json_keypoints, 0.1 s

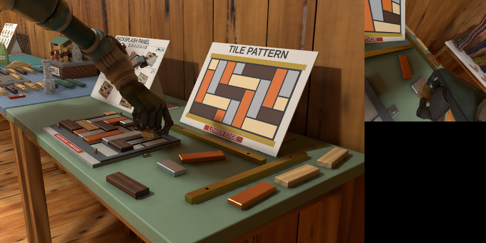R 184 -605 928, 0 -3 -100, -8 -100 3, 19, tips 17 23 107, 17 69 108, 7 45 62, -10 43 55, -22 42 51. Base. Camera -559 -1092 1232, 84 46 -29, 47 -88 -2
{"arm": {"points": [183.6, -601.7, 1048.4, 185.6, -585.2, 927.9, 182.4, -624.5, 928.9], "thumb": [17.2, 22.7, 106.8], "index": [16.9, 69.0, 108.0], "middle": [6.6, 45.1, 62.4], "ring": [-10.1, 43.2, 55.5], "little": [-21.9, 42.0, 50.8]}, "base": [0.0, 0.0, 0.000]}

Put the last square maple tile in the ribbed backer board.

{"arm": {"points": [215.6, -554.9, 1044.3, 218.0, -545.5, 924.1, 212.3, -568.8, 924.5], "thumb": [17.4, 32.3, 103.7], "index": [19.1, 58.6, 104.0], "middle": [6.6, 45.1, 62.3], "ring": [-10.4, 42.7, 55.6], "little": [-21.2, 41.1, 51.5]}}
